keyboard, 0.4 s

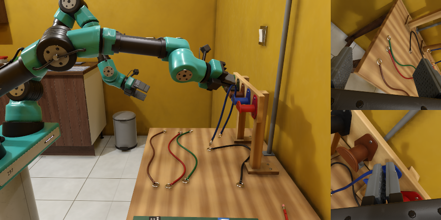R 218 197 866, 88 33 34, 46 -72 -52, 5. L -110 345 1261, 89 45 -10, 23 -63 -74, 94. Camera 514, 0 33 94, 100 1 0

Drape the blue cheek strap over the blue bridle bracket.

R> d29 f5 s14 x5
